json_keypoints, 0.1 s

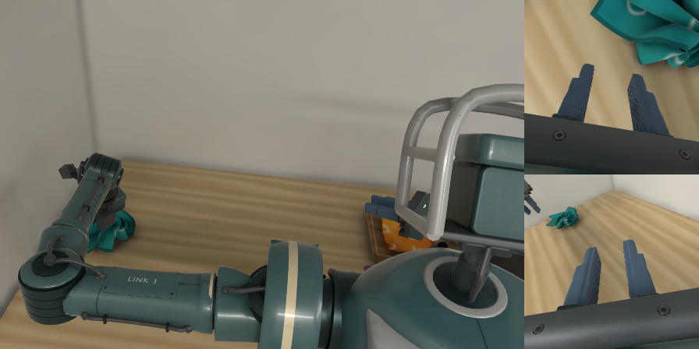R 434 25 1036, 48 86 -20, 87 -49 0, 24. L 391 628 916, 21 27 -94, 79 -62 0, 36. Base. Camera -428 264 1675, 82 0 -57, 6 -99 8
{"right": {"points": [377.2, -77.5, 1061.0, 414.9, 36.0, 1036.4, 453.6, 14.5, 1036.6]}, "left": {"points": [366.2, 595.4, 1028.9, 413.3, 611.0, 916.1, 369.5, 645.3, 916.3]}, "base": [0.0, 0.0, 0.000]}

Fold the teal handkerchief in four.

{"right": {"points": [377.1, -77.4, 1061.0, 414.8, 36.0, 1036.4, 453.5, 14.5, 1036.5]}, "left": {"points": [369.5, 600.7, 1024.9, 415.5, 616.6, 911.7, 370.8, 649.8, 911.9]}}
